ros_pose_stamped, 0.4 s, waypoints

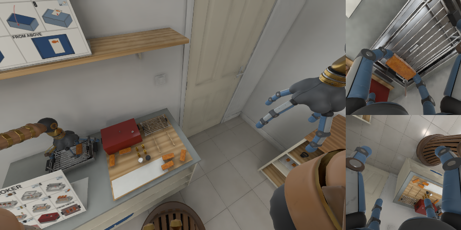R 355 -480 529, 0 0 -100, 0 100 0, 195, tips 0 -110 179, 109 0 179, 0 109 179, -109 0 179. L 600 608 80, 0 0 -100, -34 94 0, 195, tips 0 142 158, 50 0 181, 0 -139 161, -51 0 182. Base. Camera 112 -9 907, 66 -8 -75, -12 -99 0
right_pose: {position: {x: 0.3552, y: -0.4796, z: 0.5295}, orientation: {x: 0.000, y: 1.000, z: -0.001, w: 0.001}}
right_gripper: {position: 0.1954}
right_thumb: {thumb_x: 0.0000, thumb_y: -0.1096, thumb_z: 0.1789}
right_index: {index_x: 0.1094, index_y: 0.0000, index_z: 0.1790}
right_middle: {middle_x: 0.0000, middle_y: 0.1094, middle_z: 0.1790}
right_ring: {ring_x: -0.1094, ring_y: 0.0000, ring_z: 0.1790}
left_pose: {position: {x: 0.6001, y: 0.6077, z: 0.0802}, orientation: {x: 0.170, y: -0.985, z: 0.000, w: 0.000}}
left_gripper: {position: 0.1954}
left_thumb: {thumb_x: 0.0000, thumb_y: 0.1415, thumb_z: 0.1579}
left_index: {index_x: 0.0497, index_y: -0.0001, index_z: 0.1815}
left_middle: {middle_x: 0.0002, middle_y: -0.1389, middle_z: 0.1611}
left_ring: {ring_x: -0.0512, ring_y: -0.0001, ring_z: 0.1819}
base: {forward: 0.0000, left: 0.0000, turn_left: 0.000}

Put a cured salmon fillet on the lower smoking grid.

right_pose: {position: {x: 0.3555, y: -0.4795, z: 0.5294}, orientation: {x: 0.000, y: 1.000, z: 0.000, w: 0.001}}
left_pose: {position: {x: 0.5999, y: 0.6063, z: 0.0657}, orientation: {x: 0.170, y: -0.985, z: 0.000, w: 0.000}}
left_thumb: {thumb_x: 0.0000, thumb_y: 0.1415, thumb_z: 0.1584}
left_index: {index_x: 0.0439, index_y: -0.0002, index_z: 0.1803}
left_middle: {middle_x: 0.0002, middle_y: -0.1399, middle_z: 0.1602}
left_ring: {ring_x: -0.0450, ring_y: 0.0000, ring_z: 0.1806}
base: {forward: 0.0001, left: -0.0001, turn_left: 0.000}
